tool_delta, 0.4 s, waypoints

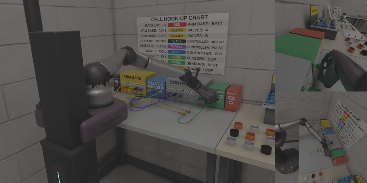R 419 463 1244, 31 87 39, 78 0 -63, 1, tips 16 35 106, 18 57 109, 7 45 63, -10 43 56, -22 42 51. Base. Camera 509, -1 29 96, 100 4 0

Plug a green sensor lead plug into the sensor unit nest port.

R503499488499500501507t500494500i500506500m500500500r500500500l500500500 B500500500
